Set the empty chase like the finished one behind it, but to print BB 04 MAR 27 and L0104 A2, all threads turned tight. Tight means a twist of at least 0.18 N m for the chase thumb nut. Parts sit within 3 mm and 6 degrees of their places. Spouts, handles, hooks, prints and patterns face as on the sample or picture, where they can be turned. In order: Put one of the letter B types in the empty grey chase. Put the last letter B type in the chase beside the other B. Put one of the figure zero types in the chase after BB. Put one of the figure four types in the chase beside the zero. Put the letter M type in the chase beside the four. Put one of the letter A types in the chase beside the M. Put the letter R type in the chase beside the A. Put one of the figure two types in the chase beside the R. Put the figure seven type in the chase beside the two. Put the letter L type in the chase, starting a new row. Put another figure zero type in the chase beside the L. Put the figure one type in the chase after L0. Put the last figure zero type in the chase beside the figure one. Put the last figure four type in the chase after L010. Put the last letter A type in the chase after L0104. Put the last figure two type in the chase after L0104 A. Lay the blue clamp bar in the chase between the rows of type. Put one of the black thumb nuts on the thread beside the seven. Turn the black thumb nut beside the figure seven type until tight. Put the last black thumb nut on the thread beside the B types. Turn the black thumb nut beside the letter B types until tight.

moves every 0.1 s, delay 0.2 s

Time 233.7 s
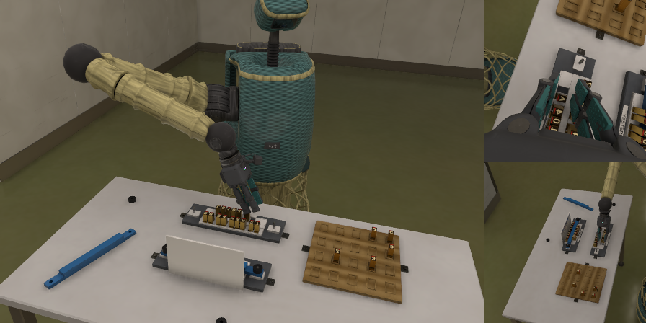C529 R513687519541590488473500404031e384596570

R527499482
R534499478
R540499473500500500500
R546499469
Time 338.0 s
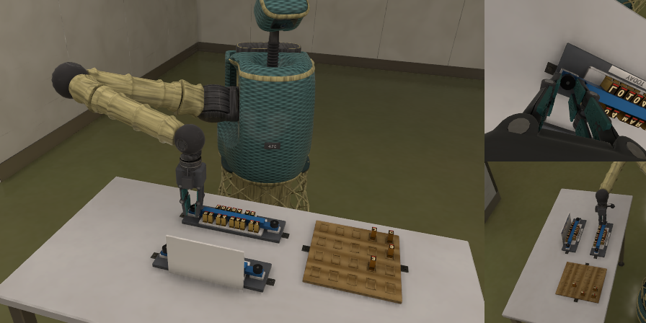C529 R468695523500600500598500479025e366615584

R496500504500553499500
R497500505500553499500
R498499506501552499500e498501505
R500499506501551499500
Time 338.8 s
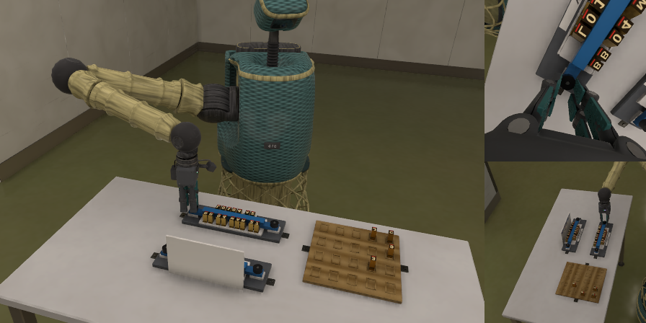C529 R465695527500600500486500401024e364613589

R505500504500550499500e502494500
R506499503500550499500e503494499
R506499502500551499500e506491498
R507499501500551499500e506489498
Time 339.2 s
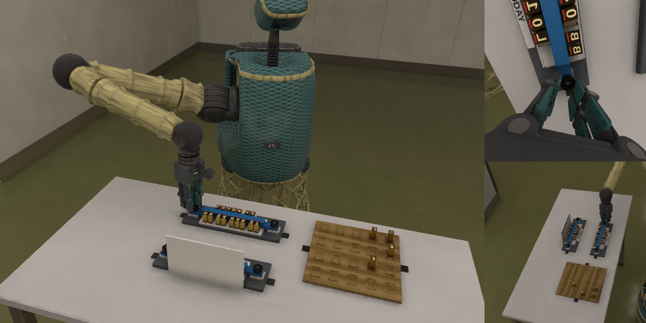C529 R466695529500600500422500437024e365610590

R507499500500550499500e506489497
R507499499500548499500e507488496
R506499498500543499500e507489497
R505499498500534499500
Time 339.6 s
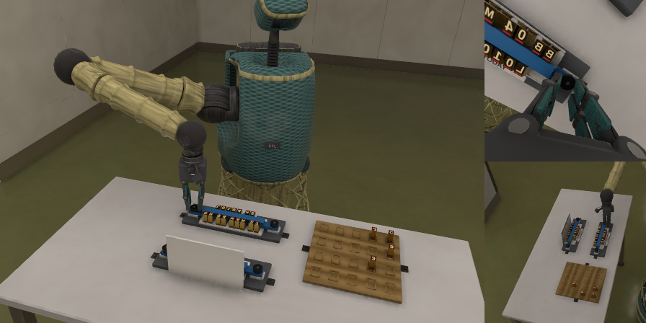C529 R468695530500600500400500507024e368605588

R503499498500518499500
hold
hold
R499499500499488500510
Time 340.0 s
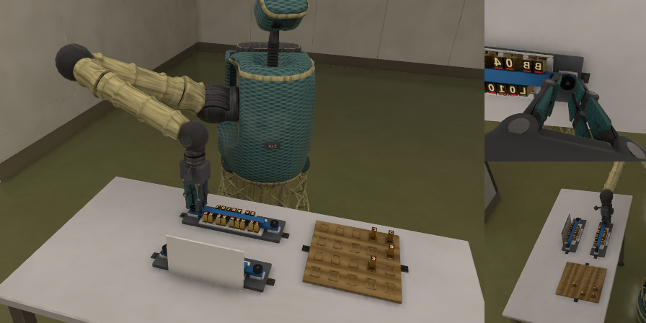C529 R470695529500600501411500546024e370602587

R498499500499474500507
R496500500500463500500
R495500500500457500500
R495500500499454500500
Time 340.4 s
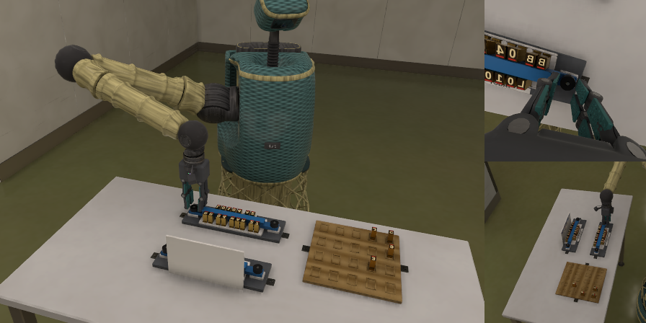C529 R469695529500600500403500523030e369603588

R496500500499453500500e493514503
R496500498500453501500e494514500
R496500497500454501500e496510500
R497500497500460500500
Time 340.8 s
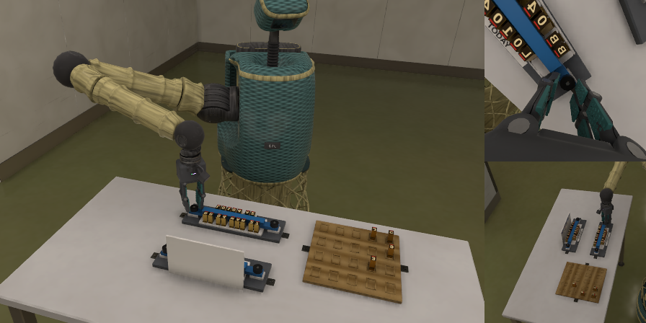C529 R467695529500600500410500456031e366608590

R499499498500472500494
R500499500500495500500
R502500502500518500492
R504500503500534500500
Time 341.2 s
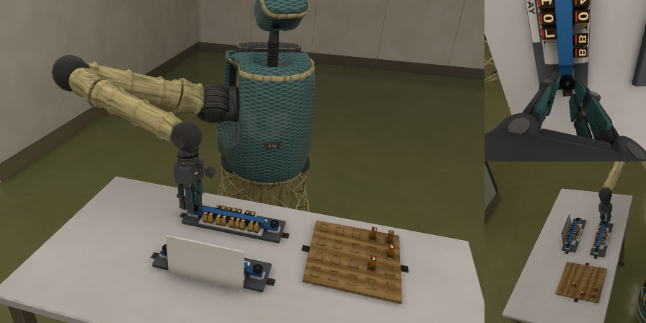C529 R466695528500600500442500418025e365611590

R505500503500543500500
R506500502500547500500e504492498
R506500502500547500500
R506500501500547499500
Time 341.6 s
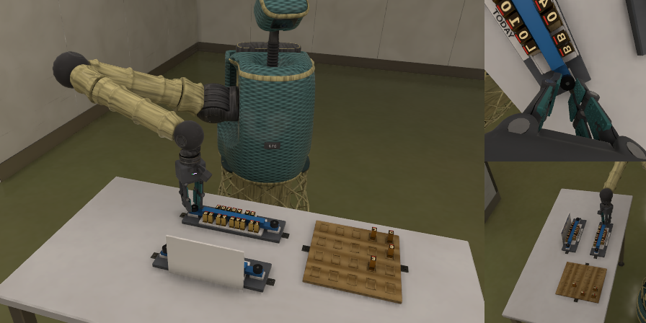C529 R467695529500600500409500459025e366608590

R506500500501546499500
R505500499501539499500
R504500499500530499500
R503500499500518500500
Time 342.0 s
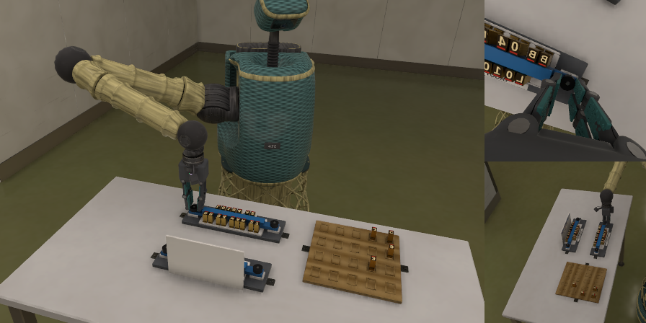C529 R469695529500600500403500525025e369604588

hold
hold
hold
R499500501500486500510
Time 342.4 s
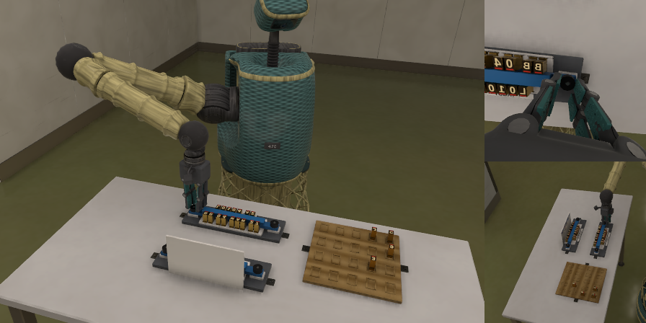C529 R470695529500600500411500545025e371601587

R498500501500471500506e492512502
R496500501500459500500
R495500500499453500500
R495500499499450500500
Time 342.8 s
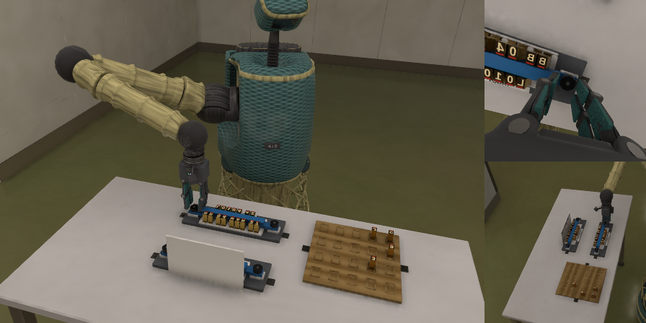C529 R469695529500600500402500519030e369603588

R495499499500450501500
R496499497500450501500
R496500496500450500500
R496500496500450500500e496512500
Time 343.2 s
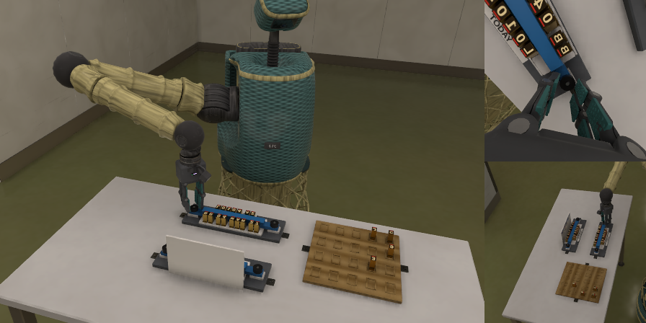C529 R467695529500600500415500448031e366608589

R497500496500450500500e497511499
R499500495499450501500e499507497
R500500494499450501500e500505496
R501499494500448500500
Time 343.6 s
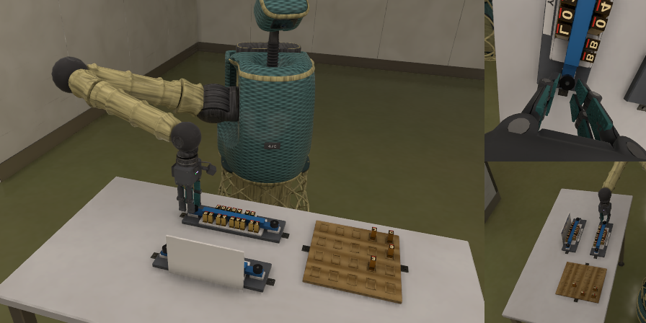C529 R465695527500600500473500404031e365613590

R502500494500448500500
R503500495499448501500
R504499495499451501500
R505499497500458500500
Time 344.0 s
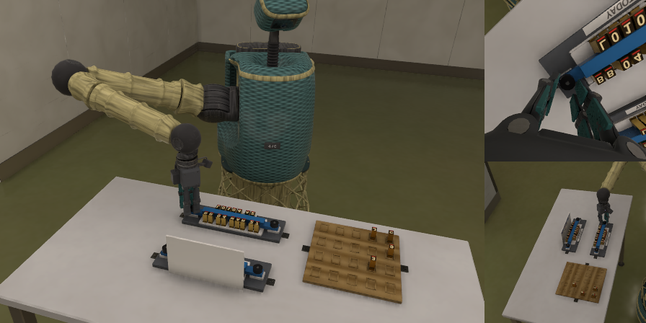C529 R465695524500600500548500412031e365614588

R504500498500470500483
R502500499500485500500
hold
hold
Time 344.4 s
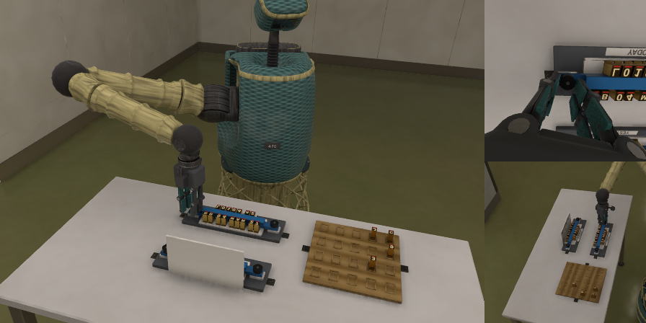C529 R467695523500600500586500450025e366614585

R500499501500507500500
R499499502500521500500
R498499503500535500500e497502504
R498499504500545499500
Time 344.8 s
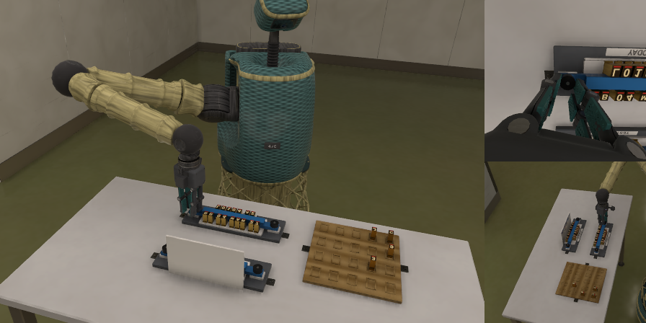C529 R466695523500600500583500444025e366614585

R498500505500551499500
R499500506500553499500
R500500506500552500500
R501499506500551500500
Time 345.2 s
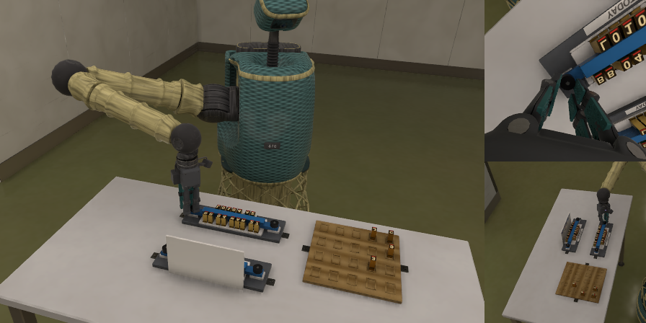C529 R465695525500600500531500405025e365614588

R502499505500552499500
R503499505501551499500e501497501
R503500504501549499500
R504500504500544500500
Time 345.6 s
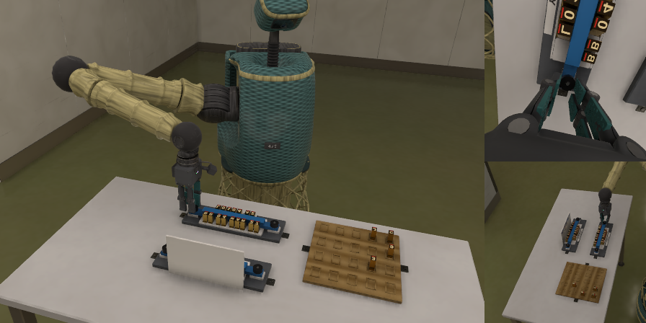C529 R465695527500600500458500409025e365612589

R504500503500540500500
R504500502500533500500
R503500502500525500500
R502499502500517500500
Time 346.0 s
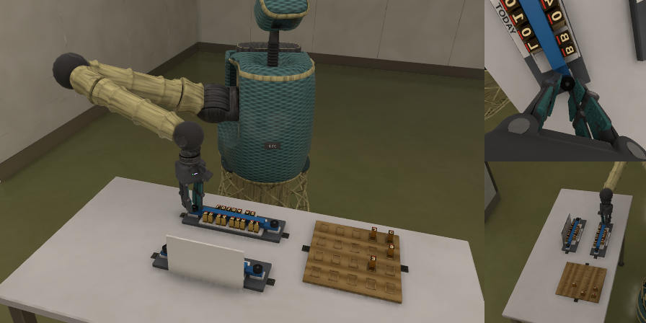C529 R467695529500600500414500450024e366609589

R501499501
hold
hold
R502499500501514499500
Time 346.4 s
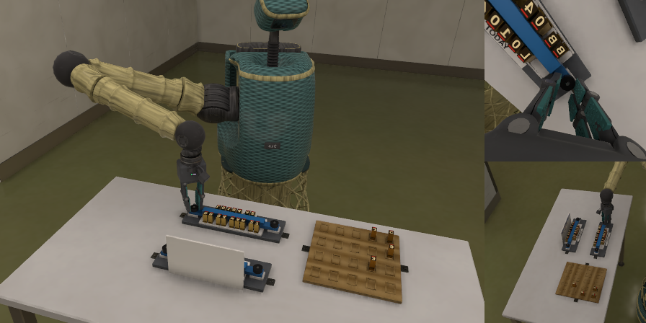C529 R467695529500600500406499466025e367608589

R504499501501526499500
R504499501500531500500
R504499501500529500500e503496498
R503499500500518500500
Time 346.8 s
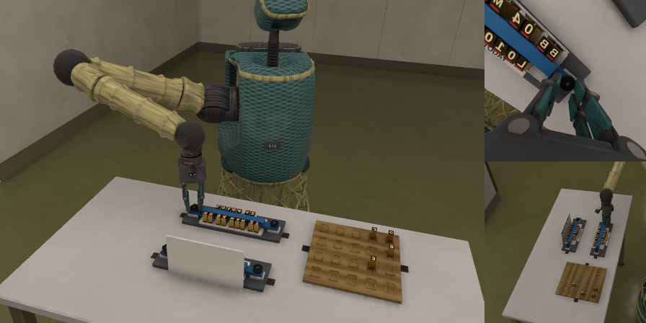C529 R468695529500600500401500490025e367606589

hold
hold
R501499500500500500510
R501499500500500500507
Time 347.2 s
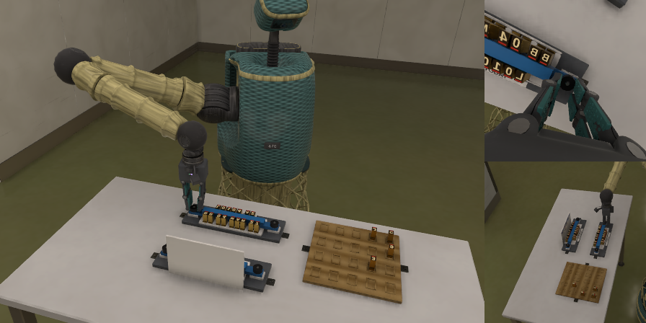C529 R469695529500600500401500512023e368605588

hold
hold
hold
R500494501
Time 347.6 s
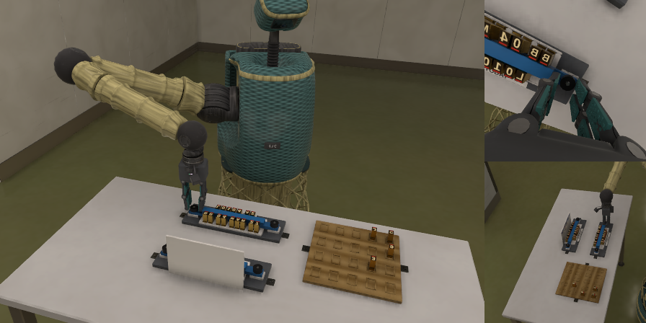C529 R469695529500600500401500512030e368605588

R500485501
R501471502
R502460504
R503454510
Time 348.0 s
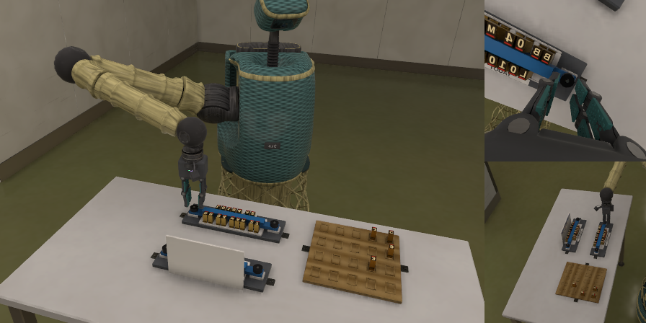C529 R469690530500600500401500512031e368604589

R505454516500500500500
R506465520
R506478522
R506491521
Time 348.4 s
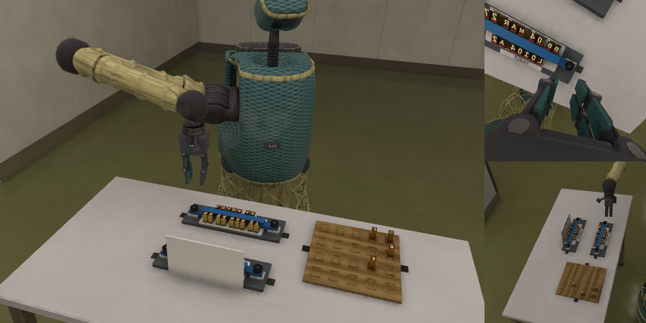C529 R470671534500600499401500512030e368599596

R505497518
R505500516e497503503
R504500513
R502501509
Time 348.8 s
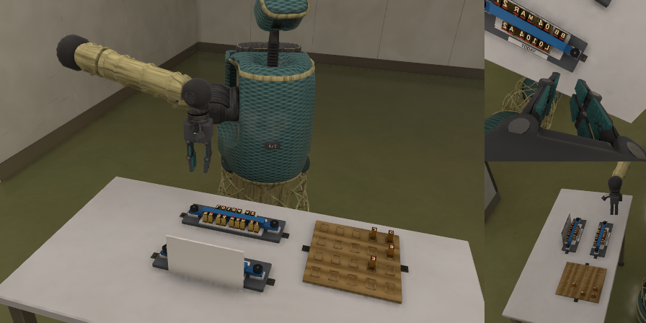C529 R472667543500600500401500512030e367597600

R502500505
hold
R501499501
hold
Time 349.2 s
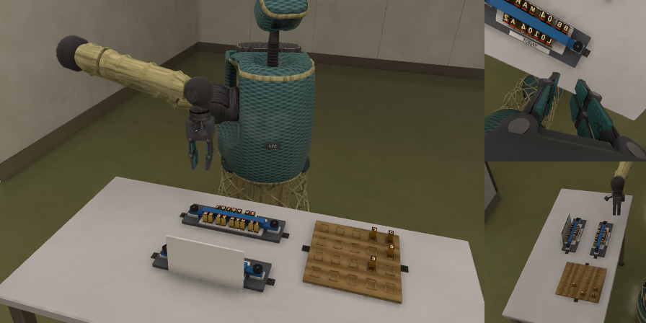C529 R473668546500600500401500512030e366598601

hold
hold
hold
hold
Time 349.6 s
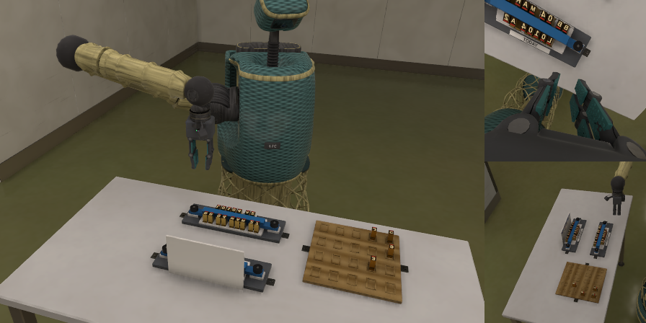C529 R473667546500600500401500512030e366598601

hold
hold
hold
hold
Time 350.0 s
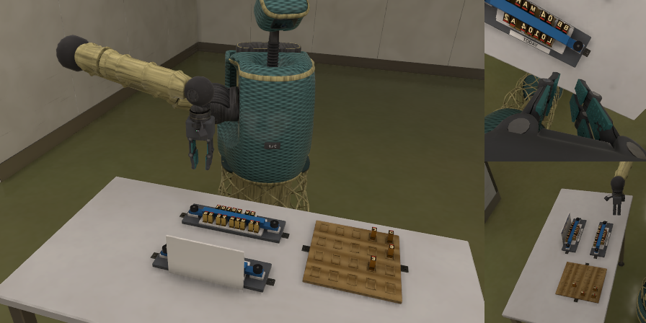C529 R473667546500600500401500512030e366598601

done
